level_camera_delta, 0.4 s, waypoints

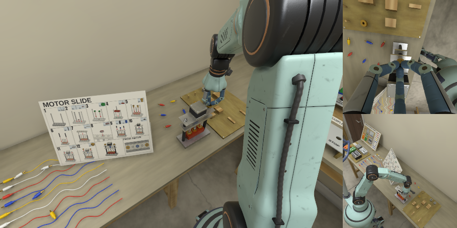R 170 495 520, 1 100 0, 17 0 -98, 4, tips 0 -10 147, 10 5 146, -8 5 145. Base. Camera 696, 0 74 67, 100 0 0

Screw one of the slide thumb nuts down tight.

R500497498499497500501t500499500i500500501m499499500 B500500500
